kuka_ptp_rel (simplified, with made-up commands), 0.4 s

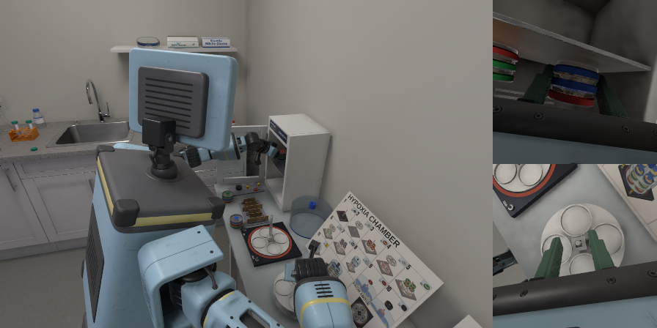R joints 106 79 -103 136 -107 44 12, 394 -238 115, 36 45 -81, 76 -65 -2, 37. L joints 84 39 -53 74 44 -50 26, 756 320 214, 84 -9 -53, 9 100 -2, 58. Torso joints 468. Base. Camera -72 -628 850, 47 74 -49, 85 -53 2

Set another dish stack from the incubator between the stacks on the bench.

R: PTP_REL {A1 0.19, A2 0.10, A3 0.14, A4 0.06, A5 0.21, A6 0.11, A7 -0.11}
L: PTP_REL {A1 -4.30, A2 9.44, A3 0.13, A4 16.86, A5 -1.84, A6 -3.72, A7 8.76}
L: GRIP(53.2)
SET_torso({t1 -0.9})
